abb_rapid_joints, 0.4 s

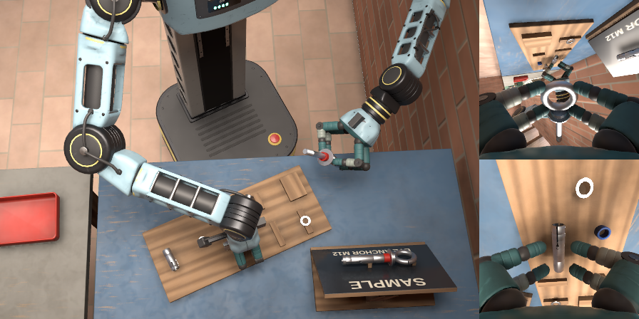R joints 51 37 -65 86 -120 88 49, 499 -192 26, -1 0 -100, -99 11 1, 28, tips 19 -23 108, 19 22 108, -19 21 108, -19 -21 108. L joints 30 53 -54 113 96 -33 -153, 451 38 133, 26 -86 -44, 96 17 24, 33, tips 19 25 110, 19 -24 110, -19 -21 110, -19 21 109. Torso joints 700. Base. Camera 708 -297 1228, -30 15 -94, 44 90 0
T_ROB_R: MoveAbsJ [51.2,36.9,-64.5,86.2,-119.8,88.0,49.1], vmax, fine, tool0;
T_ROB_R: g_MoveTo 28.3;
T_ROB_R: Set_thumb [18.6,-22.9,108.1];
T_ROB_R: Set_index [18.6,21.6,108.1];
T_ROB_R: Set_middle [-18.6,21.5,107.8];
T_ROB_R: Set_ring [-18.6,-21.2,107.8];
T_ROB_L: MoveAbsJ [29.9,53.2,-53.7,112.8,96.1,-32.8,-153.0], vmax, fine, tool0;
T_ROB_L: g_MoveTo 32.8;
T_ROB_L: Set_thumb [18.7,24.7,109.7];
T_ROB_L: Set_index [18.6,-24.3,110.0];
T_ROB_L: Set_middle [-18.6,-21.2,109.8];
T_ROB_L: Set_ring [-18.6,20.9,108.9];
Set_torso [700.5];
Set_base [0.0,0.0,0.0];

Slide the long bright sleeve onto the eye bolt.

T_ROB_R: MoveAbsJ [49.7,35.7,-65.6,83.3,-121.3,84.9,48.2], vmax, fine, tool0;
T_ROB_R: g_MoveTo 26.7;
T_ROB_R: Set_thumb [18.6,-21.9,108.8];
T_ROB_R: Set_index [18.6,21.6,108.6];
T_ROB_R: Set_middle [-18.6,22.0,109.3];
T_ROB_R: Set_ring [-18.6,-22.2,109.2];
T_ROB_L: MoveAbsJ [29.9,53.3,-53.7,112.9,96.2,-32.8,-153.1], vmax, fine, tool0;
T_ROB_L: g_MoveTo 17.4;
T_ROB_L: Set_thumb [18.7,14.3,105.2];
T_ROB_L: Set_index [18.6,-6.2,98.1];
T_ROB_L: Set_middle [-17.6,-8.2,102.8];
T_ROB_L: Set_ring [-17.6,5.9,96.9];
Set_base [0.1,-0.2,0.0];
